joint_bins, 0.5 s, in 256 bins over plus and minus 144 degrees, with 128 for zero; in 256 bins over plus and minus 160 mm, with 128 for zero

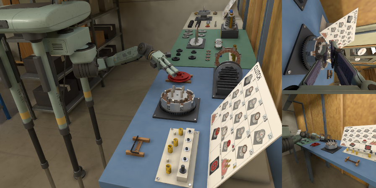R joints -110 69 78 133 69 44 -49, 649 101 139, 74 -61 -27, 7 -34 94, 8. Torso joints 618. Base. Camera 834 -919 605, -29 82 -49, 95 29 -8

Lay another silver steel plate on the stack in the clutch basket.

139 143 126 118 141 130 132 28 128 128 128 128
